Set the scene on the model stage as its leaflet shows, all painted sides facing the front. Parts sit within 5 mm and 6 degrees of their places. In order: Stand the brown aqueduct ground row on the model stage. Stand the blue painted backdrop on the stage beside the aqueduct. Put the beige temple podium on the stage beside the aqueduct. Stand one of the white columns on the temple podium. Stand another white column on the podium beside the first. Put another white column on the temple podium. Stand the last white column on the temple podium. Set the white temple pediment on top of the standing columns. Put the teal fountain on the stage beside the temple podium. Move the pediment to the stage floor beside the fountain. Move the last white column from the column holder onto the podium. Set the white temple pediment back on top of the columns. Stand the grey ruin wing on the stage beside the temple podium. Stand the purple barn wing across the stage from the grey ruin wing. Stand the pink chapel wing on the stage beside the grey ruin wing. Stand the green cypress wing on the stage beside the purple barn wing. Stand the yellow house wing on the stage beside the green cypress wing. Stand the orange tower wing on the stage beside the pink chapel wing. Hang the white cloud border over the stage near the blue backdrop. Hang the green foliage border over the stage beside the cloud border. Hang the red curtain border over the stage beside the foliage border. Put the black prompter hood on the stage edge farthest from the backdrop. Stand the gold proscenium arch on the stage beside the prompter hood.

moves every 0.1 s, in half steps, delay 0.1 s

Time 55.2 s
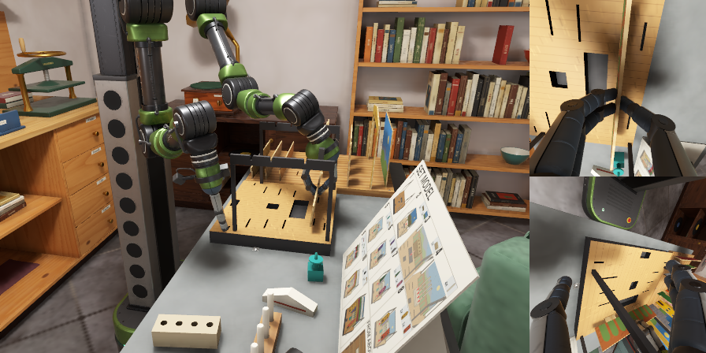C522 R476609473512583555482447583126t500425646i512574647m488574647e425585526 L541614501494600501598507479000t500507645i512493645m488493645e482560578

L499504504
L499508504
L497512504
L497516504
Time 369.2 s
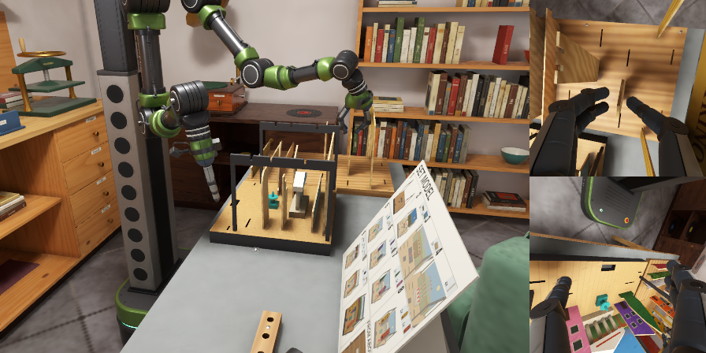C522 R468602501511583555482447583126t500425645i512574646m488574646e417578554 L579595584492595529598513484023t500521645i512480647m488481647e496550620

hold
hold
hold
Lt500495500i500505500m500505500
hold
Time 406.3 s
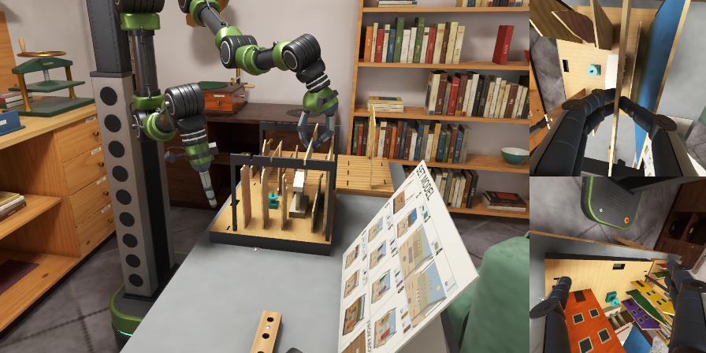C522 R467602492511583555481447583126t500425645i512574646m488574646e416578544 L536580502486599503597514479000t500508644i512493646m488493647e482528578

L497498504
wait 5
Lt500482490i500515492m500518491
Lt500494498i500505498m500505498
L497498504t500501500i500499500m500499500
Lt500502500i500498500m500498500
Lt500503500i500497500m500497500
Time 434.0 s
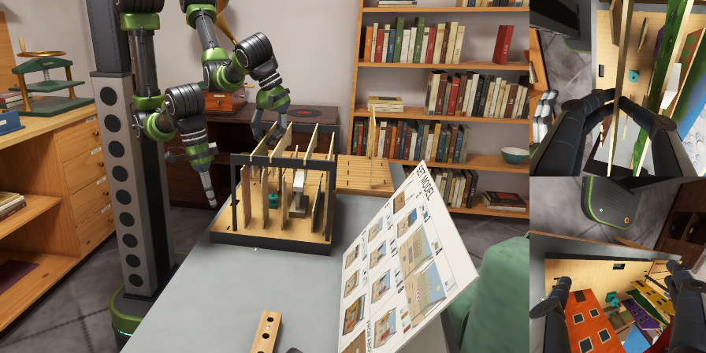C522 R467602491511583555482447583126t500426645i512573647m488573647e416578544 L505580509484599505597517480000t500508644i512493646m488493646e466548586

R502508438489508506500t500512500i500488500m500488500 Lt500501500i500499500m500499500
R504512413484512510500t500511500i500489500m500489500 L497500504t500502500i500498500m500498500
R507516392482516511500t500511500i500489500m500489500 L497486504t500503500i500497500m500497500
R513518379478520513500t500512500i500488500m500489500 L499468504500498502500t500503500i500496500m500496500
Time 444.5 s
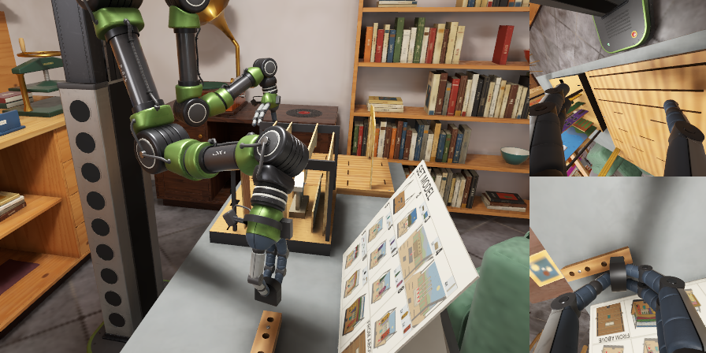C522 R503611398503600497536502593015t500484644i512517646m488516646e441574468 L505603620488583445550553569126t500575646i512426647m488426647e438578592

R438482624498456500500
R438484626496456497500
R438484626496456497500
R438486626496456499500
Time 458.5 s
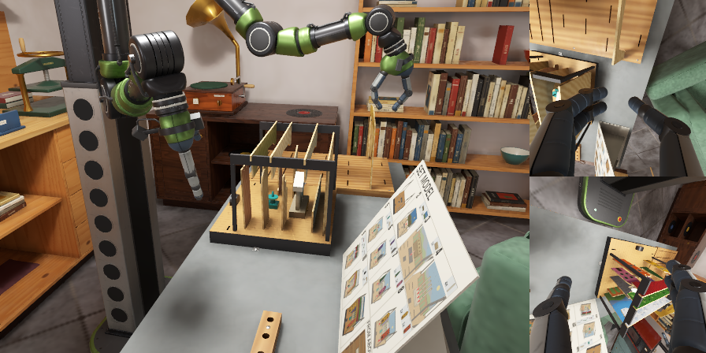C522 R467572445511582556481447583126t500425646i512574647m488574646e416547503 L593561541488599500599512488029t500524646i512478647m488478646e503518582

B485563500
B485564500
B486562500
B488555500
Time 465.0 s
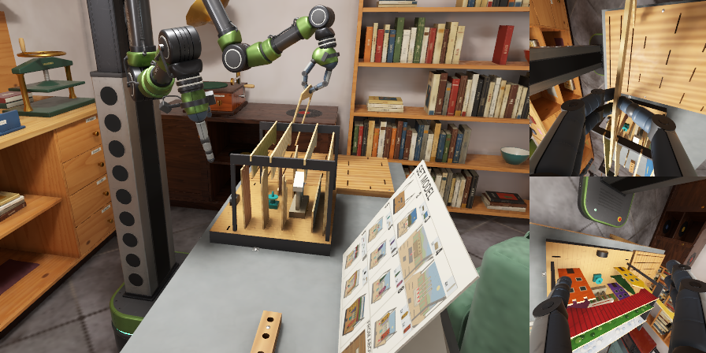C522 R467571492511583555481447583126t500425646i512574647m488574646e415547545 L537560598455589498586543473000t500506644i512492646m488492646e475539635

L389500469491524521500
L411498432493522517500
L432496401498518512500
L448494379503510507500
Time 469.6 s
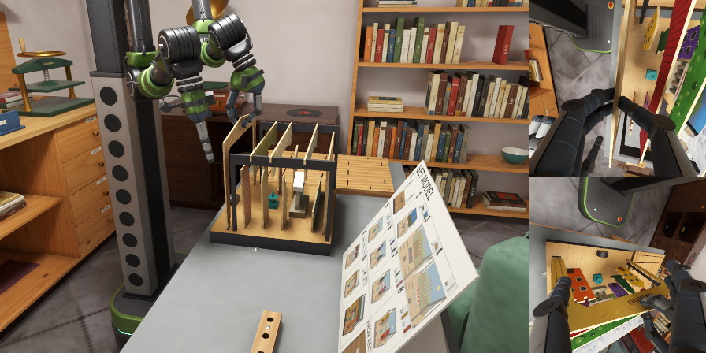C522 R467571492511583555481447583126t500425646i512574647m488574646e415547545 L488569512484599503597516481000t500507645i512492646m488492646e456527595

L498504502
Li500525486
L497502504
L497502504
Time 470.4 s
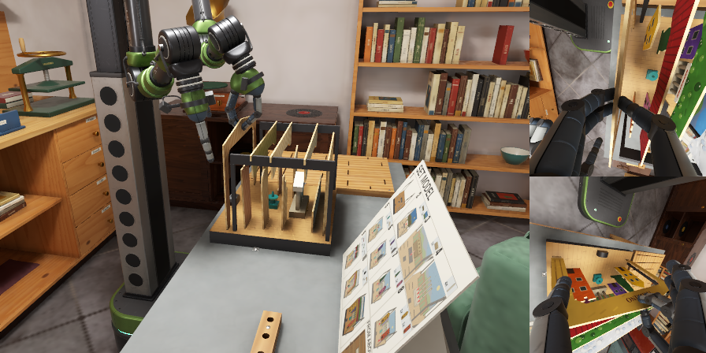C522 R466571492511583555481447583126t500425646i512574647m488574646e415547545 L488570512484599503597516481000t500507645i512492646m488492646e456527595

L499498504500500500500
hold
hold
hold
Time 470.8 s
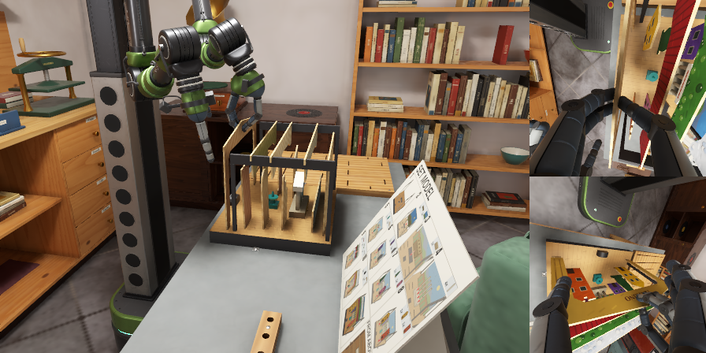C522 R467571492511583555481447583126t500425646i512574647m488574646e415547545 L488571512484599503597516481000t500507645i512492646m488492646e456527595

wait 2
L497498504
L497502504502500500500
L497506504
L497510504t500477487
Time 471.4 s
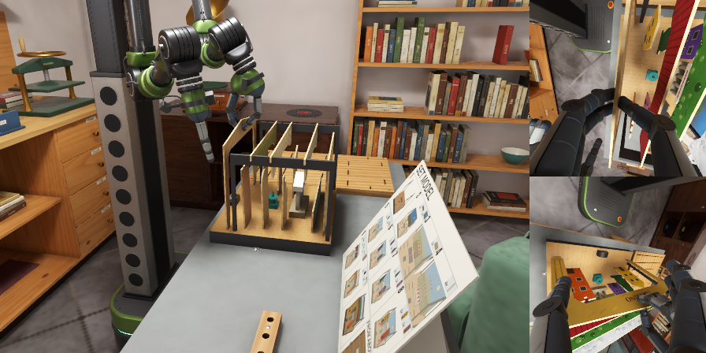C522 R467571492511583555481447583126t500425646i512574647m488574646e415547545 L488571512484599504597516481000t500507645i512492646m488492646e456527595

L497510504
L497512504
L499512504
L499512504
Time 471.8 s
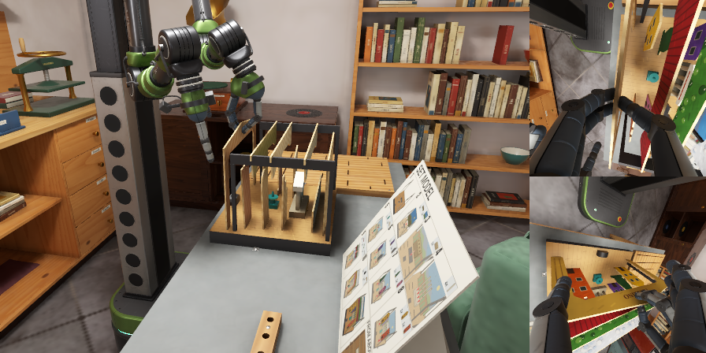C522 R467571492511583555481447583126t500425646i512574647m488574646e415547545 L488573512484599504597516481000t500507645i512492646m488492646e456528595

L500510502
L498508502
hold
hold
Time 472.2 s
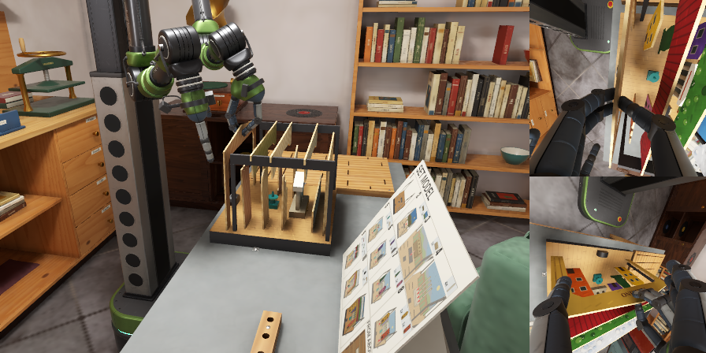C522 R466571492511583555481447583126t500425646i512574647m488574646e415547545 L488574512484599504597516481000t500507645i512492646m488492646e456527595

L500498502
hold
hold
hold
hold
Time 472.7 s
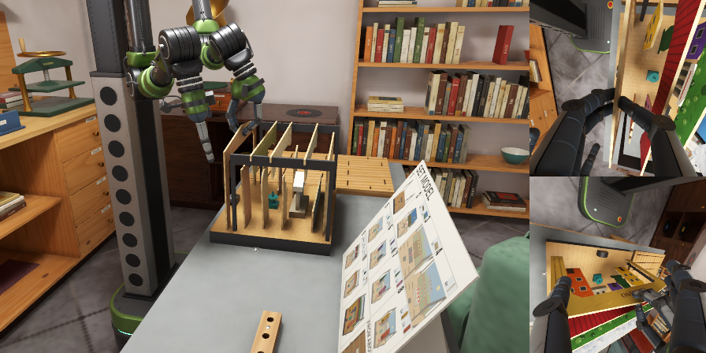C522 R467571492511583555481447583126t500425646i512574647m488574646e415547545 L488574512484599504597516481000t500507645i512492646m488492646e456527595

Lt500481490i500520489m500519491
Lt500493497i500508497m500507497
Lt500501500i500499500m500499500
L497500504t500502500i500498500m500498500
Lt500503500i500497500m500497500
Lt500503500i500496500m500496500
Lt500512500i500489500m500489500
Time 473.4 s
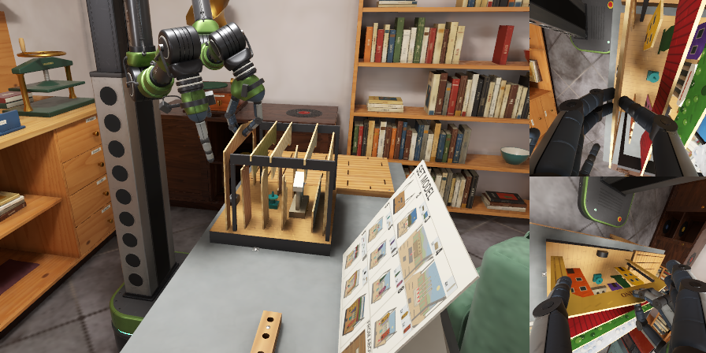C522 R467571492511583555481447583126t500425646i512574647m488574646e415547545 L488574512484599504597516481004t500510645i512490647m488489646e456527595

Lt500513500i500489500m500489500
Lt500510500i500491500
hold
L500496502
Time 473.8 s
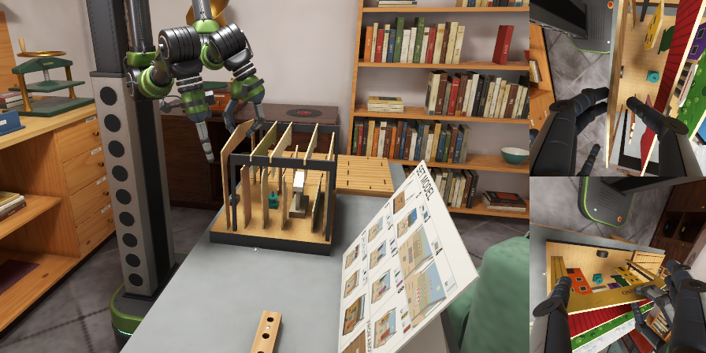C522 R467571492511583555481447583126t500425646i512574647m488574646e415547545 L488574512484599504597516481027t500523645i512479647m488479646e456527595

L499486504
L499474506
L497456506
L497444506498500500500
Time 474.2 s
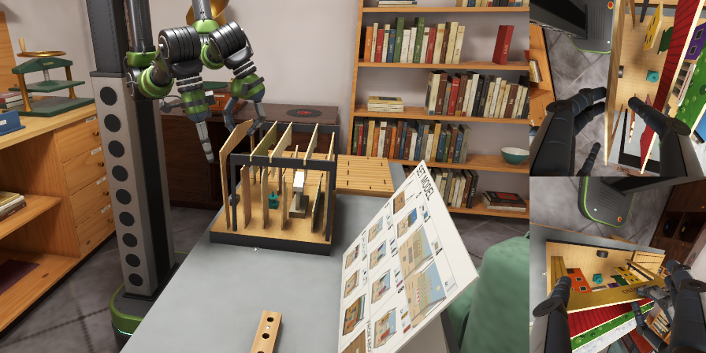C522 R467571492511583555481447583126t500425646i512574647m488574646e415547545 L488572512484599504597516481028t500523645i512478647m488478646e456527595

L503446509495502505500
L510458516490506513500
L523470534484508524500
L535476550477512529500
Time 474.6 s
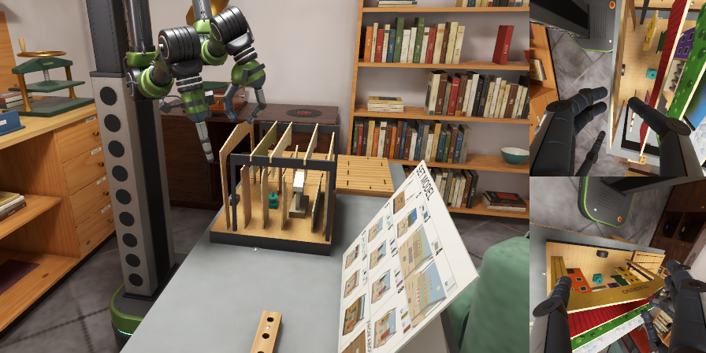C522 R466571492511583555481447583126t500425646i512574647m488574646e415547545 L489564513480598501596520479028t500523645i512478647m488478646e458528597

L544482567473512532500
L549488578471512532500
L545494588469512532500
L542498597465512529500
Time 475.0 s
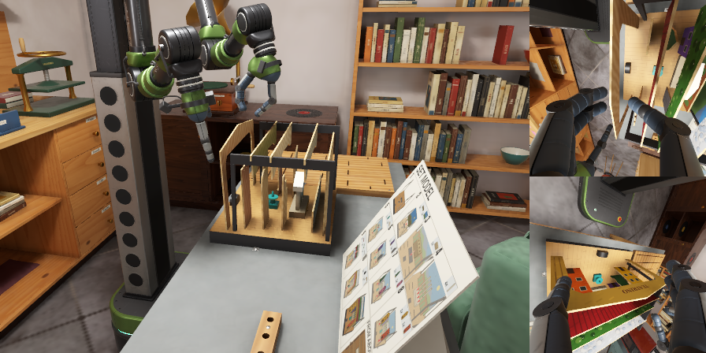C522 R467571492511583555481447583126t500425646i512574647m488574646e415547545 L496561524462592488589533468028t500523645i512478647m488478646e463534610

L528502609462510525500
L512506619461508516500
L480512620469502505500
L447516611479496493500
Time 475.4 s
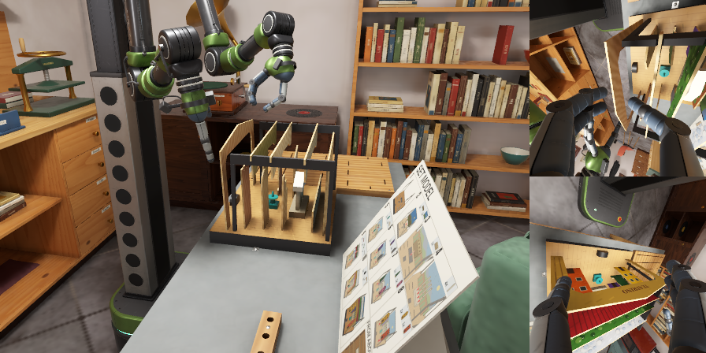C522 R467571492511583555481447583126t500425646i512574647m488574646e415547545 L501561542449581471582535455028t500523645i512478647m488478646e460542629

L410518587495490481500
L389516564510484475500
L380512542521480471500
L384510531523478471500
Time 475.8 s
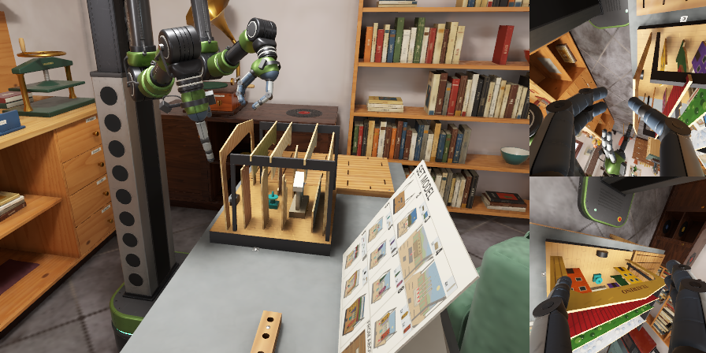C522 R466571492511583555481447583126t500425646i512574647m488574646e415547545 L486564556461585466588525460028t500523645i512478647m488478646e443547646

L397508523522480473500
L414508517518484476500
L437504513515488482500
L456502509510492489500
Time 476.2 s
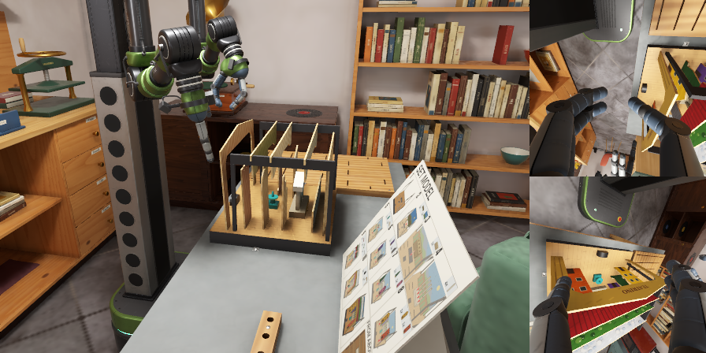C522 R467571492511583555481447583126t500425646i512574647m488574646e416547545 L470566560479594474595514473028t500523645i512478647m488478646e439547654

L475500504505494495500
hold
L496500501
hold
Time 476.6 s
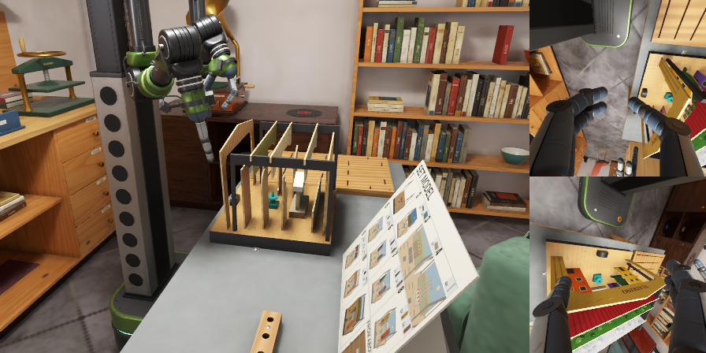C522 R467571492511583555481447583126t500425646i512574647m488574646e416547545 L466566561483596476597511477028t500523645i512478647m488478646e439547654

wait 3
L498500502
L498500500
hold
hold
L498500502
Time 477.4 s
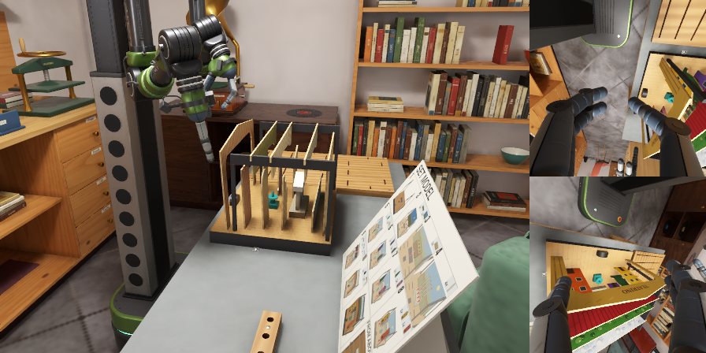C522 R467571492511583555481447583126t500425646i512574647m488574646e416547545 L466566560483596476597511477028t500523645i512478647m488478646e439547654

hold
R500498502
R508498499
R518498499
R525498496
R525498496
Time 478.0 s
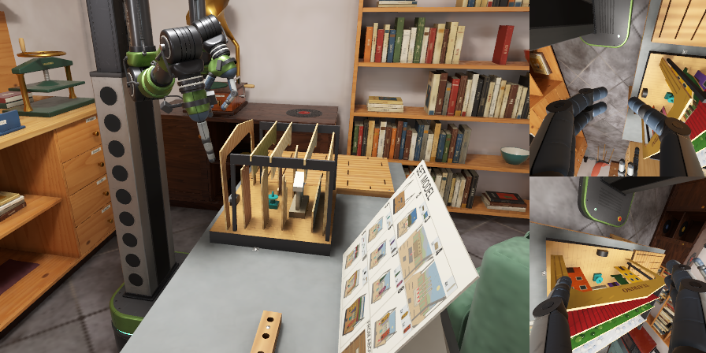C522 R468571492511583555481447583126t500425646i512574647m488574646e416547543 L465566561483596476597511477028t500523645i512478647m488478646e439547654

R519498497
R512500500
R508500501
R504498501
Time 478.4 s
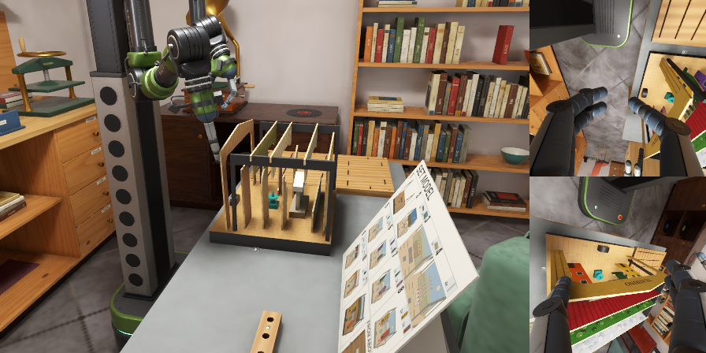C522 R472571491511583555481447583126t500425646i512574647m488574646e418547542 L466566560483596476597511477028t500523645i512478647m488478646e439547654

R504498501
R504498501
R504498501
R504498501
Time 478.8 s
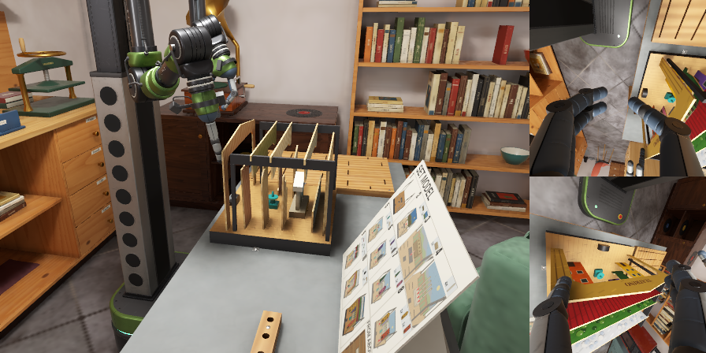C522 R473571491511583555481447583126t500425646i512574647m488574646e418547541 L466566560483596476597511477028t500523645i512478647m488478646e439547654

hold
R502498502
R502498502
hold
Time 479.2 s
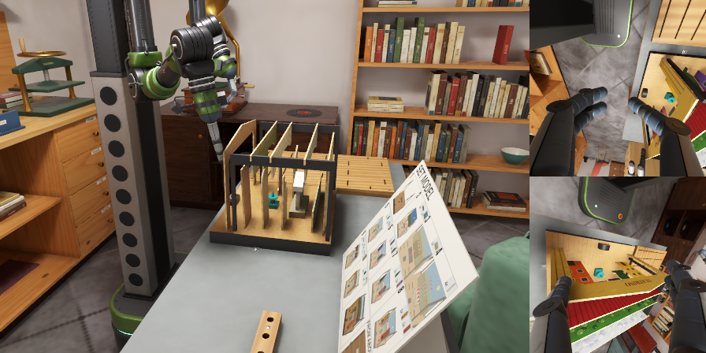C522 R474571491511583555481447583126t500425646i512574647m488574646e418547541 L466566560483596476597511477028t500523645i512478647m488478646e439547654

hold
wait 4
R498498500
hold
hold
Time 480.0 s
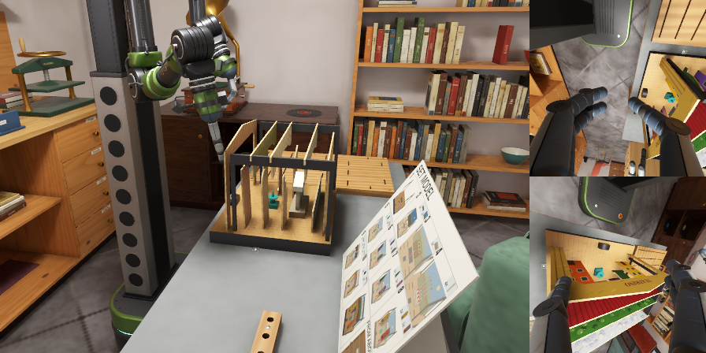C522 R474571490511583555481447583126t500425646i512574647m488574646e419547540 L466566560483596476597511477028t500523645i512478647m488478646e439547654

hold
R489498504
R476496509
R456490511
R441482515
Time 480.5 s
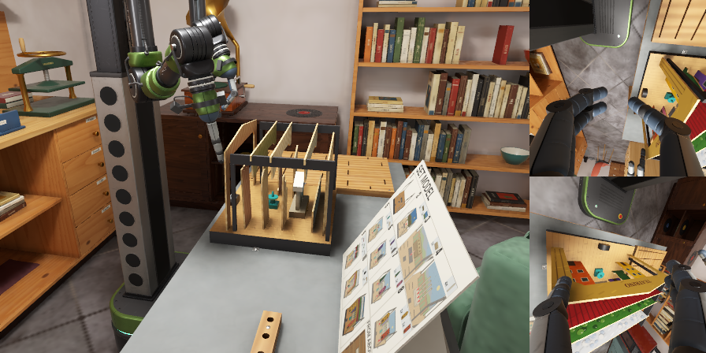C522 R472571491511583555481447583126t500425646i512574647m488574646e417547542 L466566560483596476597511477028t500523645i512478647m488478646e439547654

R427472517
R420466518
R422462518
R435464516
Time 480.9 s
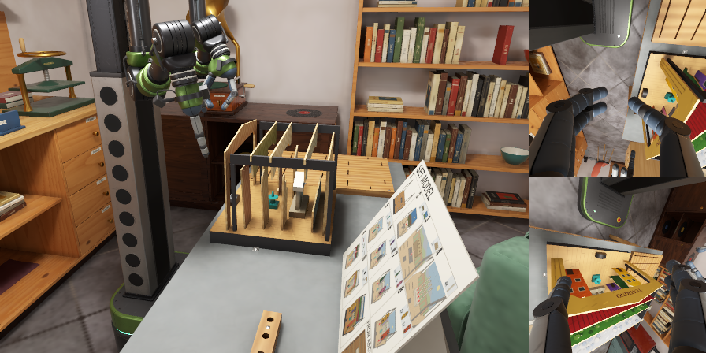C522 R460566493512583555481448583126t500425646i512574647m488574646e414547548 L465566560483596476597511477028t500523645i512478647m488478646e439547654

R454472511
R471480508
hold
hold
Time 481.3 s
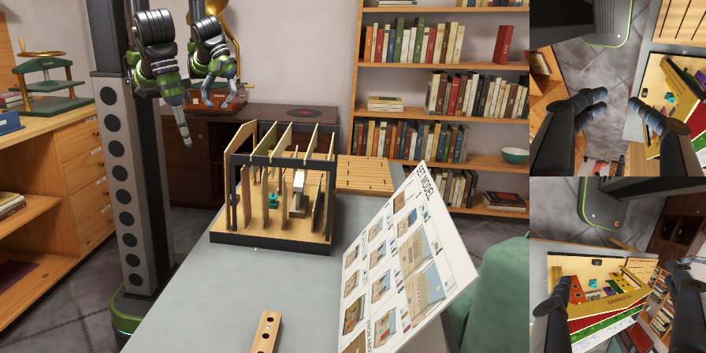C522 R452562495512583555481448583126t500425646i512574647m488574646e414547550 L465566561483596476597511477028t500523645i512478647m488478646e439547654

R498498502
hold
hold
hold
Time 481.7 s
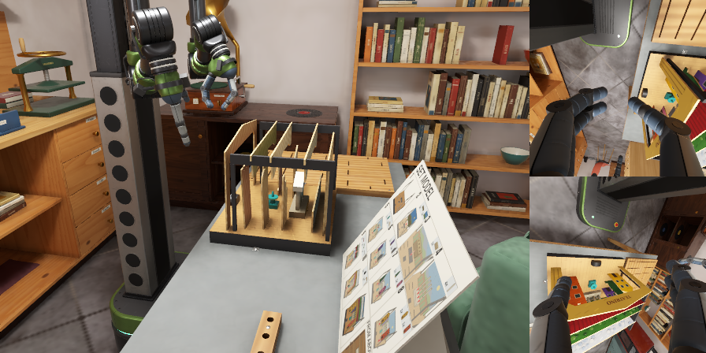C522 R452562495511583555481447583126t500425646i512574647m488574646e414547550 L465566560483596476597511477028t500523645i512478647m488478646e439547654

hold
hold
hold
hold
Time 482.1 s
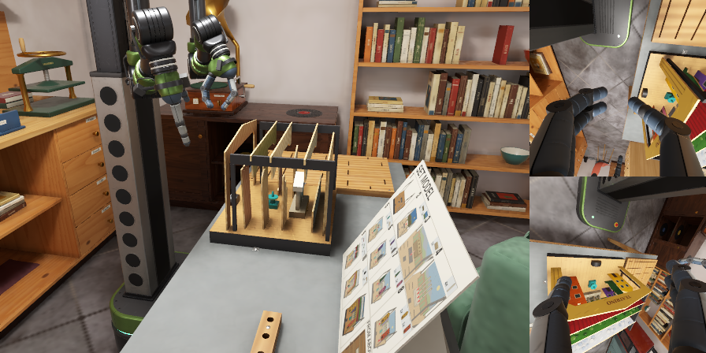C522 R452562495511583555481447583126t500425646i512574647m488574646e414547550 L465566560483596476597511477028t500523645i512478647m488478646e439547654

done
